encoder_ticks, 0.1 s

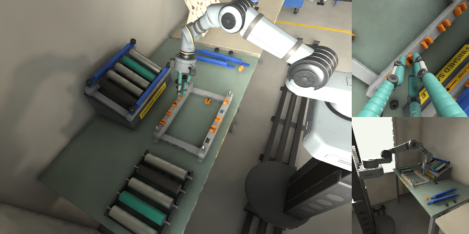R joints -5 18 64 67 9 62 -48, 694 9 72, 6 35 -94, -4 94 34, 19. Torso joints 865. Base. Camera 329 596 799, 35 -49 -80, -88 -47 -10
1996,2248,2779,2808,2153,2756,1503,19,865,0,0,2048

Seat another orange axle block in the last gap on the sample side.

1996,2248,2780,2809,2153,2755,1503,30,865,0,0,2048
